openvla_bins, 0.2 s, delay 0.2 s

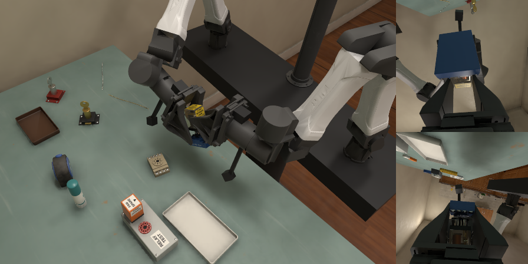R -7 12 822, 66 73 -19, 66 -45 60, 42. L 2 -31 782, -74 -55 37, -64 43 -63, 34. Camera 757, 4 -65 -76

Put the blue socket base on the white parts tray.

128 128 128 128 128 128 110 128 128 129 128 128 128 83
